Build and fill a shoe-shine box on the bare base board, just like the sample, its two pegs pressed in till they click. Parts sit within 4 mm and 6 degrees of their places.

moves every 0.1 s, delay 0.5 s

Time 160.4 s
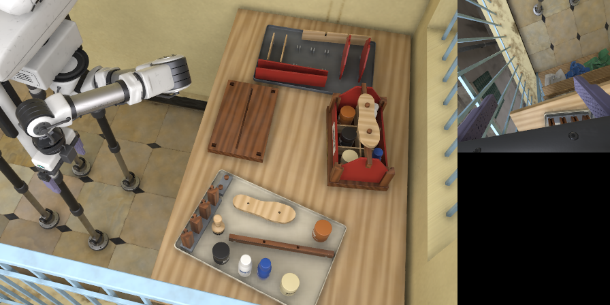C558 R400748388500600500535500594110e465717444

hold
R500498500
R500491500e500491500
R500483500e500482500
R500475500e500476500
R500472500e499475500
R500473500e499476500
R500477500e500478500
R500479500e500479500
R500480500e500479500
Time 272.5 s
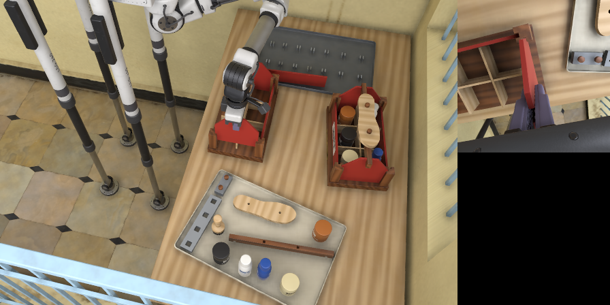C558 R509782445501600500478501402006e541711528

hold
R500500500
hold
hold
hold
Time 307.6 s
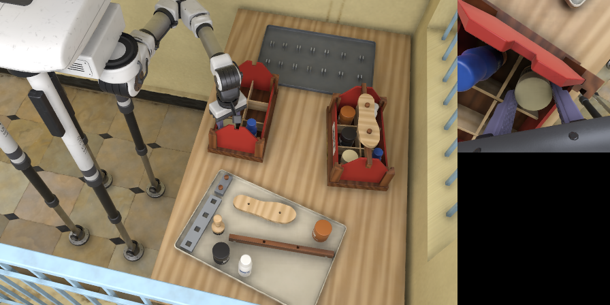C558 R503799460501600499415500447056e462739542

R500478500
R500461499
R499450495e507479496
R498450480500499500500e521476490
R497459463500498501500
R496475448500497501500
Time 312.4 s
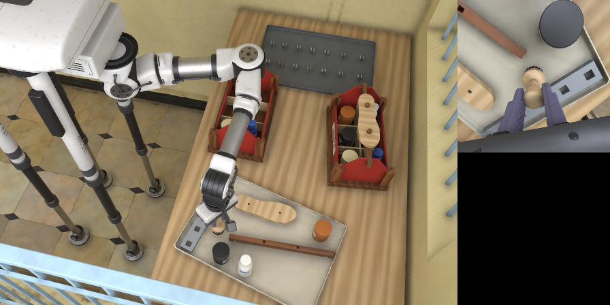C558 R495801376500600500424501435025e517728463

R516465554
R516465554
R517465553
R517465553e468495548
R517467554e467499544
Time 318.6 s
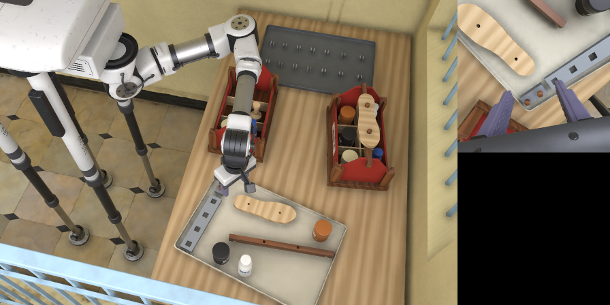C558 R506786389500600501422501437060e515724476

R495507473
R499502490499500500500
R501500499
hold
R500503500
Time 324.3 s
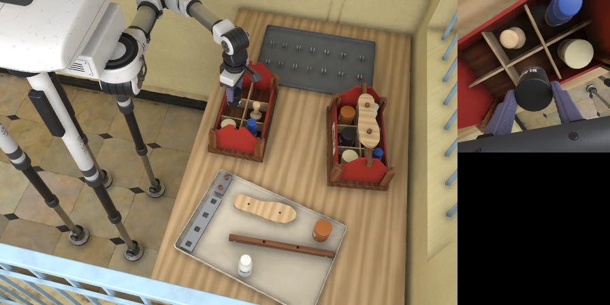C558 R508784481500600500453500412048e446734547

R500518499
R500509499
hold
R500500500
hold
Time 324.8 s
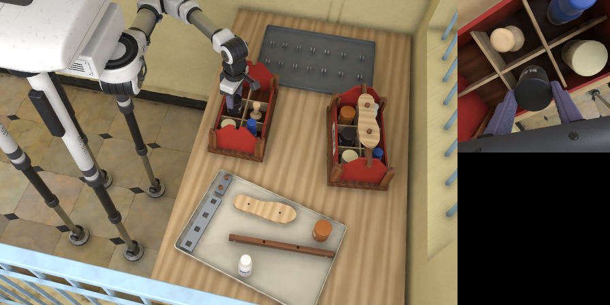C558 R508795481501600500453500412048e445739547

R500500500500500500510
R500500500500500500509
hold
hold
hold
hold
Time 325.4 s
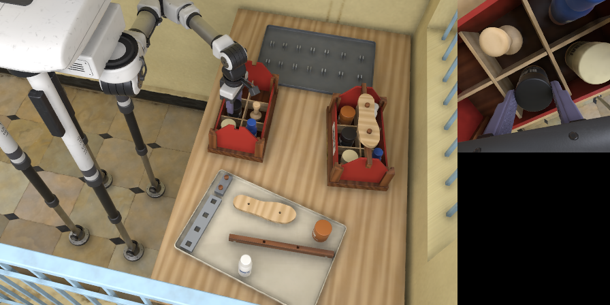C558 R508800481502600499453500412048e444742547

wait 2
R500490500
R500478498
R501466485
R502460469500501500500
R502457457500502500500e544478487
R502458451500503500500
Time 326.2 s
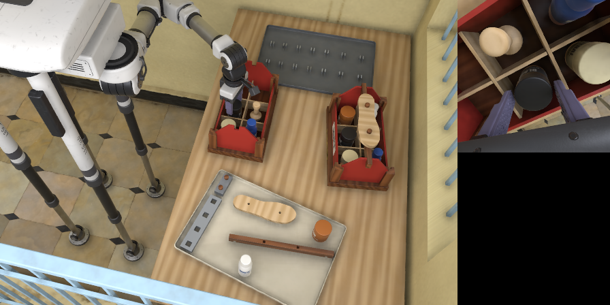C558 R508799481502600499453500412057e444741547

R503470444500503501500
R504483437500503501500
R504494433500503501500
R504498433500503500500
R504502433500503500500
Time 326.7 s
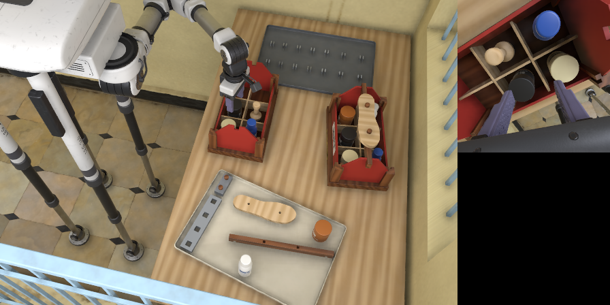C558 R508781468502600499451500413057e460731542

R504504433500503500500e552496444
R504507433499503500500
R504509433499503500500
R504509433500503500500
R504509433500504500500
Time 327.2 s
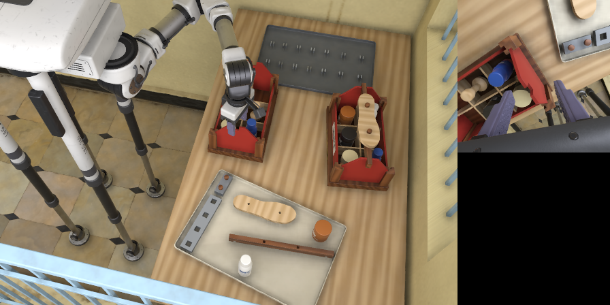C558 R510774435501600500447501415057e491721520

R504510433500504500500
R505510434499503499500
R505510434499503499500e513510435
R505510433499503500500e508511435
R505510433500503500500
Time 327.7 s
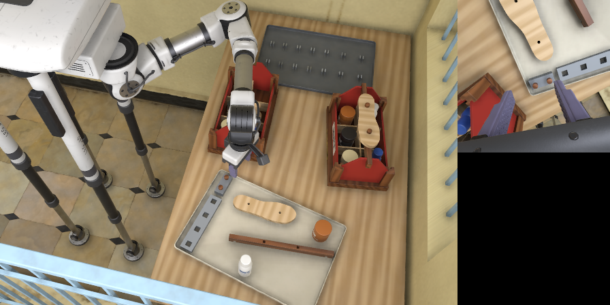C558 R511777404501600500443501418057e508721495

R505510435500503500500
R505508442500503500500
R504507453499503499500
R503505473
hold
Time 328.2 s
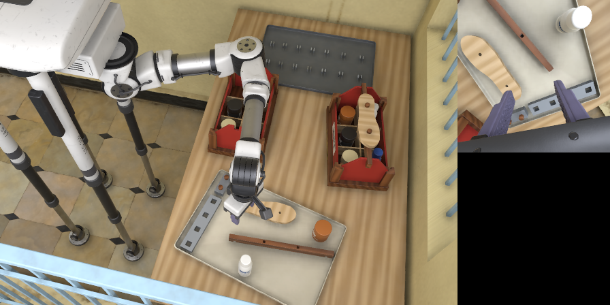C558 R513782367500600500438501422057e516724454

hold
R502500501
R501502500500500500485
R501514500
R501526500
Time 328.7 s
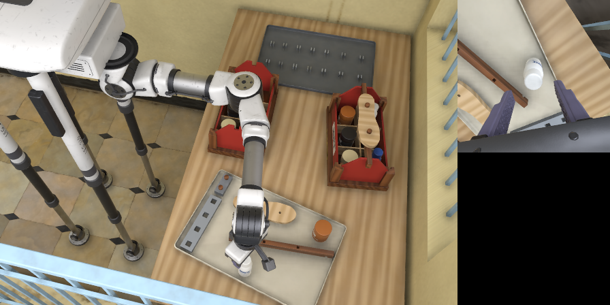C558 R514785343501600501434501425057e514726434

R501530501
R501525501
R501515501
R500506500
hold
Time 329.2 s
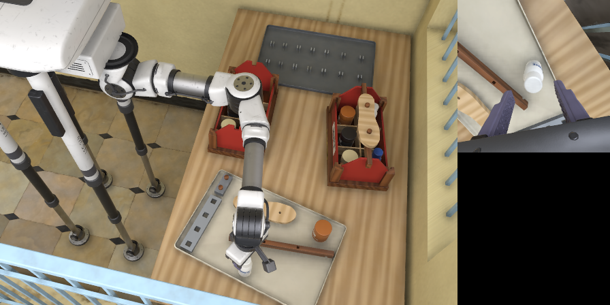C558 R514787344501600500434501425055e514727434

hold
hold
R500500500500500501460
R500500500500500501460
R501500500500500500460
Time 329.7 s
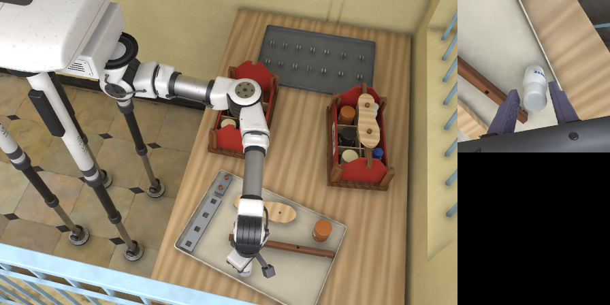C558 R515798344501600500434501425042e514732434

hold
R500500500500500500466
hold
hold
hold
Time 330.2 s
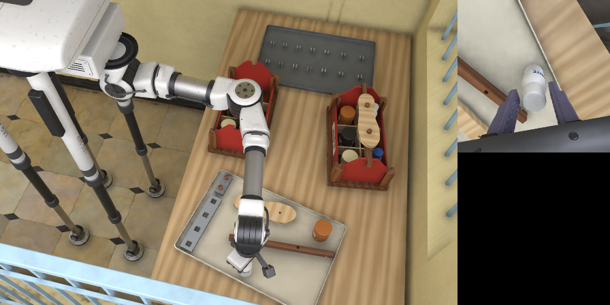C558 R515797344500600500434501425034e514732434

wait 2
R500493500
R500484503500499500500
R502473520500494500500
R504467539500488500500
R506466555500484500500
R506470563500482500500e503483563
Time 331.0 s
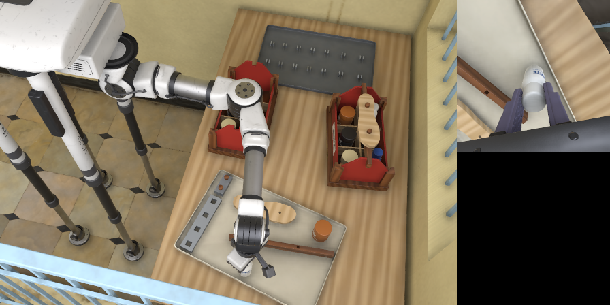C558 R515797344501600500434501425029e514732434

R506474567500481501500e499487566
R507474568501481501500e494487566
R507474568501481501500
R506474568501481500500
R506474567500481500500
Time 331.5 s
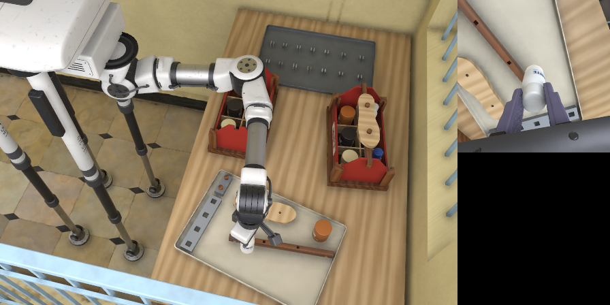C558 R517782364501600500451500413029e516723455

R507474567500481500500
R507474568501480501500
R507474568501480501500
R507475568501481501500e463493551
R506477568500481500500e460497549
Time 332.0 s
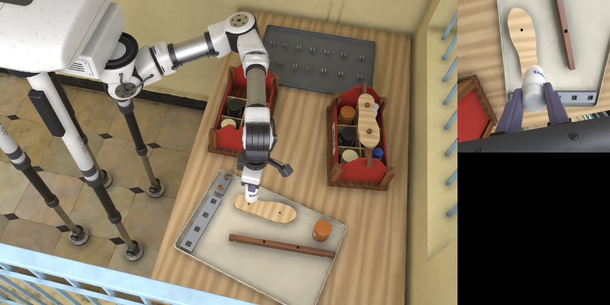C558 R521769398501600500482500402029e510716488

R507488569500480500500e458502546
R507501570500480500500
R507511570501480501500
R507515570501480500500
R507517569501480500500
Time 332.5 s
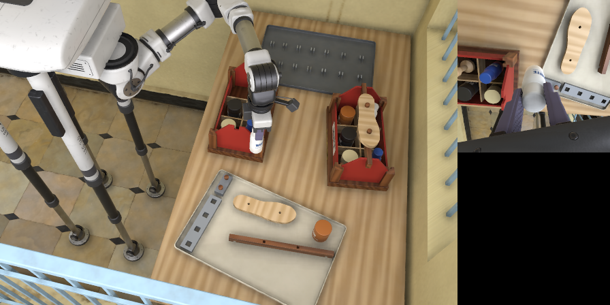C558 R524756432501600500516500401029e492711516

R507518569500480500500
R507520567500481500500e463517521
R507524564500482500500
R505530552501485500500
R504532539501489500500
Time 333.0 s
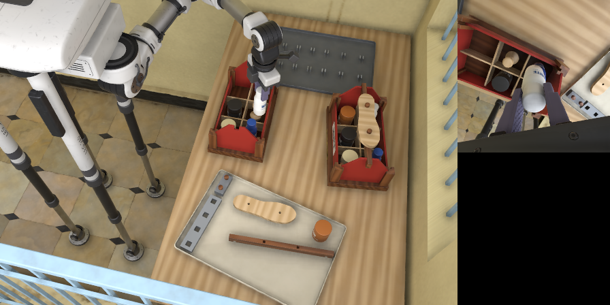C558 R528761467500600500549500413029e469716536

R503522520
R501508507500498500500
R500500500
hold
hold
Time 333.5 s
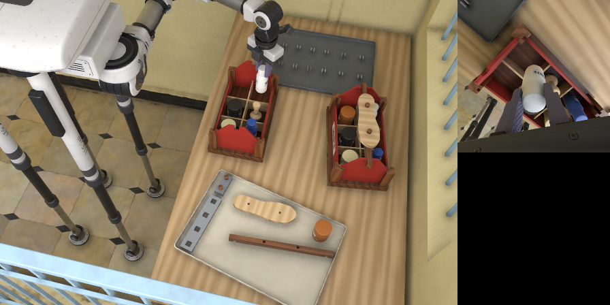C558 R531774496500600500572500431029e454725544

hold
R500511500
R501523500
R501531500
R501531500
R500526500
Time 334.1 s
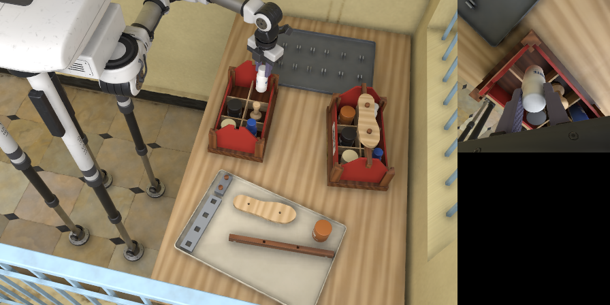C558 R532777498500600500573500432029e454726544

R499519500
R500509500
R500503500
hold
hold
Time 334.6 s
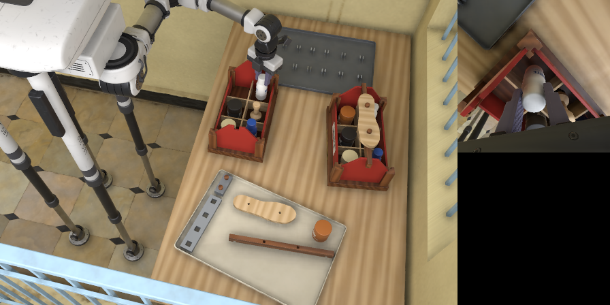C558 R532789498500600500573500432029e454731545

R500500500500500500511
hold
hold
hold
hold
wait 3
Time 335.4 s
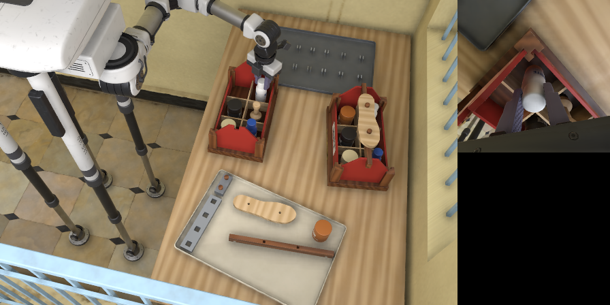C558 R532793498500600501573500432032e454733545

R500483500500500500519
R501469496
R507469478
R514482456500501500500e536493486
R520491441
R521496436
R521498435500501500500
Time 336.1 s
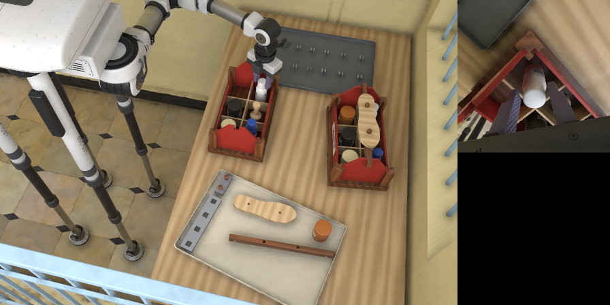C558 R532786498500600501573500432040e454730544

R521500434
R522501434
R521502435
R521504435500501500500
R521505435
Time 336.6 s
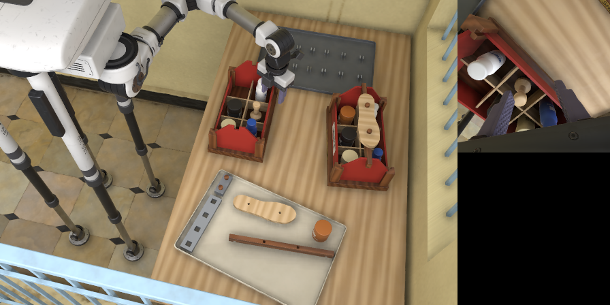C558 R541781470500600501572501431059e476726533

R522507435499501499500e538507447
R522508435499501499500
R521510435
R521511435
R521513436500501499500
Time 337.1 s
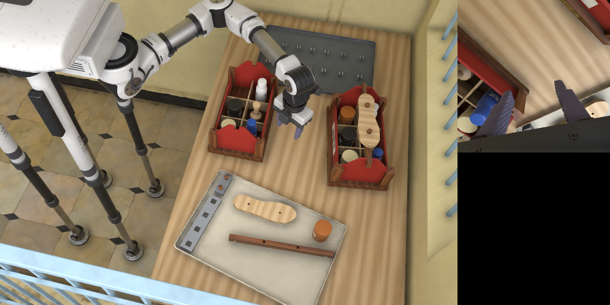C558 R551782436499600501571501430059e500725510

R522515436
R522516436
R521516438
R519514445499501499500
R516512455
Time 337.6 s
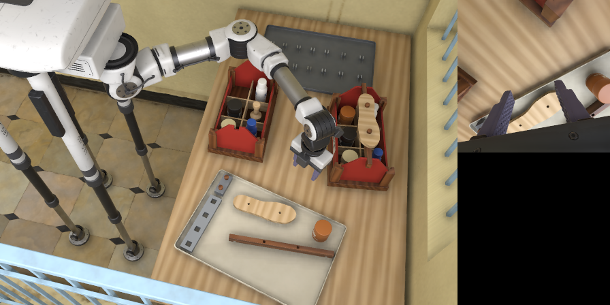C558 R562787403500600501571501429059e514729480

R510507474
hold
R502500501500500499500
R501500501
hold
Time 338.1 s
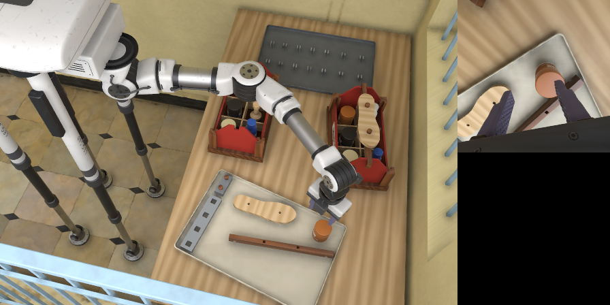C558 R571794373500600500570500428059e516734446

R500502501
R500509500
R499517500
R499522499
R500521500
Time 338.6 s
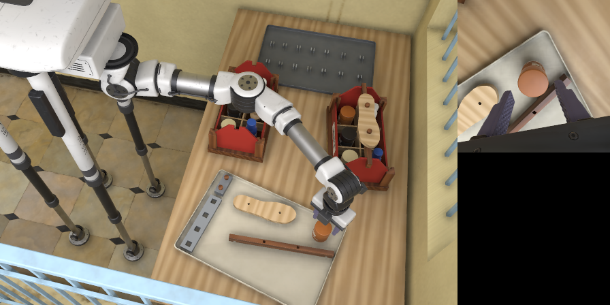C558 R572795371501600500570500428059e516734442

R500514500
hold
hold
hold
R500500500500500500460
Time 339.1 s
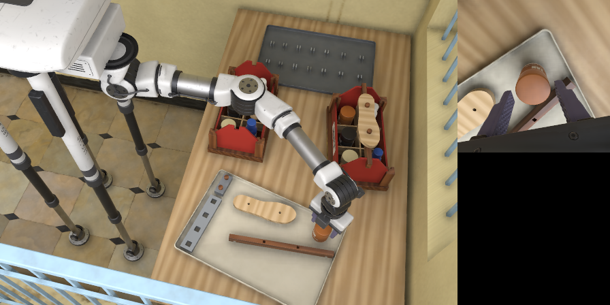C558 R572802371501600500570500428059e516737442

R500500500500500500460
R500500500500500500460
hold
R500500500500500500460
R500500500500500500490
R500500500500500500490
R500500500500500500490
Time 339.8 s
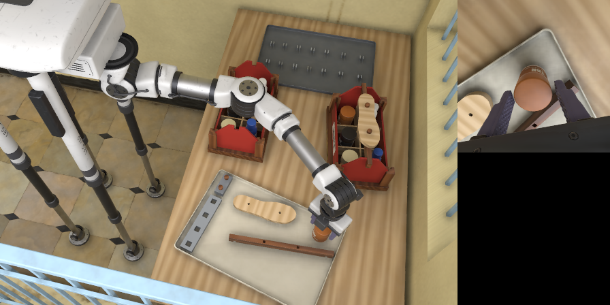C558 R572804371501600500570500428059e516739442

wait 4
R500493500
R499484503
R492474518500502500500
R484469536500504500500
R477470552500505501500
R473474559500506501500
R471477562500506501500e490488573
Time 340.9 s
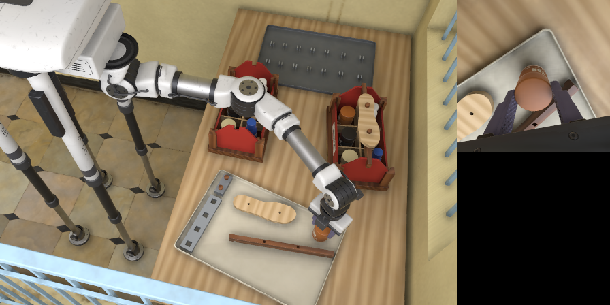C558 R572801371501600500570500428048e516737443

R470477562500507501500e485491569
R471477562500507501500
R471478563501506501500
R471478563501506501500
R471477562500507501500
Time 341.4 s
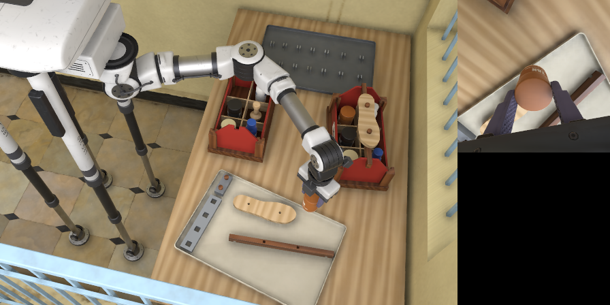C558 R561788396502600500563499422048e516729475

R471478562500507501500
R471479562500506501500
R471483563500506501500
R471488564500507501500e450503547
R470494565501507501500e447507543
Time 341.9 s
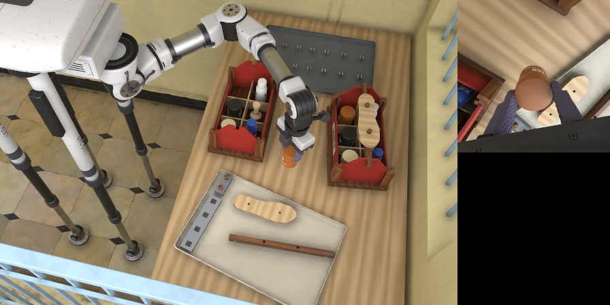C558 R547777427501600500554499416048e502723507

R470499565501507501500e443510540
R470506564500506501500e439513536
R471513564500506501500e438519531
R472520563500506500500e437522525
R473524559500506500500
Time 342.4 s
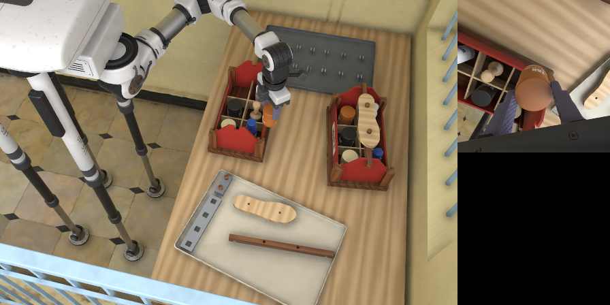C558 R534769456501600500545500410048e484722527

R476526551501506500500
R481525540501505500500
R490516523
hold
R500500501
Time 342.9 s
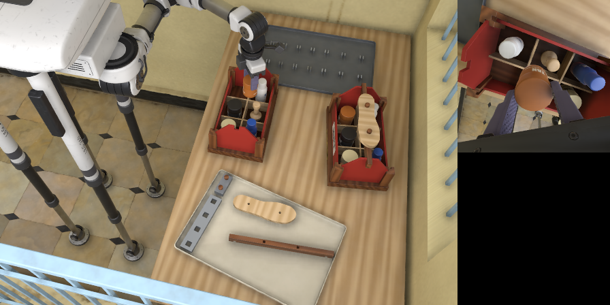C558 R518777491500600500533500406048e447732547

hold
R500502500
R500512500
R499523499
R499530499
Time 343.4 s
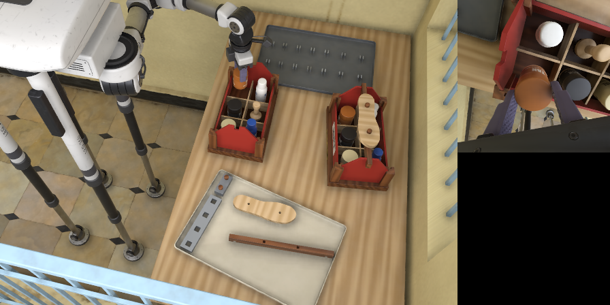C558 R513784502500600501529501404048e435737548

R500531500
R500526500
R500519500
R499509500
R499503500
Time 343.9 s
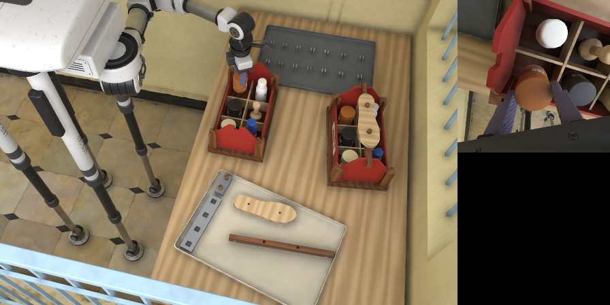C558 R513791502500600501529501404048e435740548

hold
hold
R500501500500500500510
R500501500500500500509
hold
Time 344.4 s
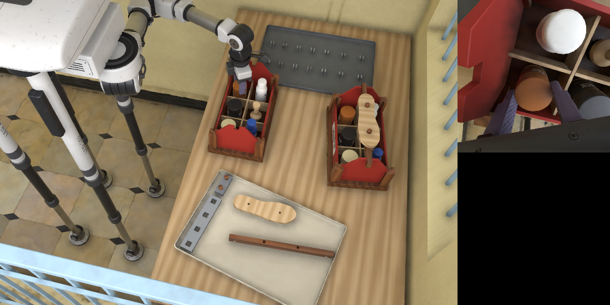C558 R512800502500600501529501404048e434744548

hold
hold
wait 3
R500489500
R500476499
R501460497e505483501
